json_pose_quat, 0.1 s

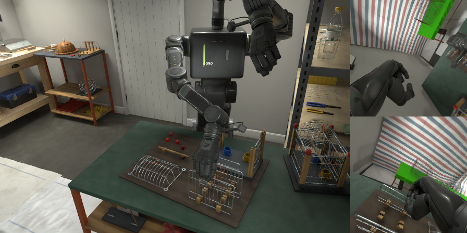R 712 -37 131, 21 6 -98, 88 -44 16, 0, tips 17 40 107, 19 53 108, 6 43 74, -10 40 66, -21 39 59. L 663 131 496, 15 48 -86, -89 45 10, 5, tips 17 -33 106, 18 -61 108, 7 -44 74, -10 -41 66, -22 -39 60. Base. Camera 1421 -65 757, -88 -11 -47, -10 99 -4
{"right": {"position": [0.712, -0.037, 0.131], "rotation": [0.031, 0.843, 0.527, 0.103], "gripper": 0.000, "thumb": [0.017, 0.040, 0.107], "index": [0.019, 0.053, 0.108], "middle": [0.006, 0.043, 0.074], "ring": [-0.010, 0.040, 0.066], "little": [-0.021, 0.039, 0.059]}, "left": {"position": [0.663, 0.131, 0.496], "rotation": [0.195, -0.492, 0.830, 0.176], "gripper": 0.005, "thumb": [0.017, -0.033, 0.106], "index": [0.018, -0.061, 0.108], "middle": [0.007, -0.044, 0.074], "ring": [-0.010, -0.041, 0.066], "little": [-0.022, -0.039, 0.060]}, "base": [0.000, 0.000, 0.000]}

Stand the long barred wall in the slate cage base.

{"right": {"position": [0.713, -0.038, 0.159], "thumb": [0.017, 0.041, 0.105], "index": [0.020, 0.047, 0.105], "middle": [0.007, 0.043, 0.071], "ring": [-0.010, 0.040, 0.063], "little": [-0.020, 0.039, 0.056]}, "left": {"rotation": [0.195, -0.492, 0.830, 0.177], "ring": [-0.010, -0.040, 0.065], "little": [-0.021, -0.039, 0.060]}}
